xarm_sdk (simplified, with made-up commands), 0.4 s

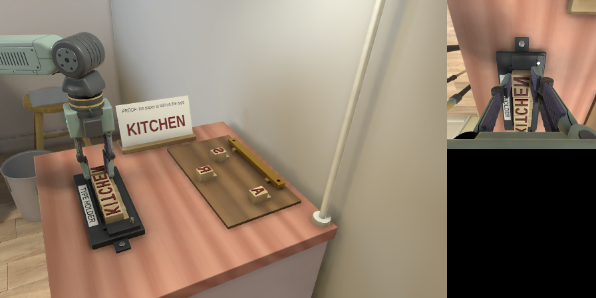R 502 114 50, 1 0 -100, 100 -1 1, 33. Base. Camera 421 -553 495, 43 74 -52, 88 -48 6
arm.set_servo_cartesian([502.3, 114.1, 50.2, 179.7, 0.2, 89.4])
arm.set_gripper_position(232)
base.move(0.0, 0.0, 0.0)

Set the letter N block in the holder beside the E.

arm.set_servo_cartesian([502.5, 114.2, 44.6, 179.7, 0.2, 89.4])
arm.set_gripper_position(190)
base.move(-0.2, -0.1, 0.0)
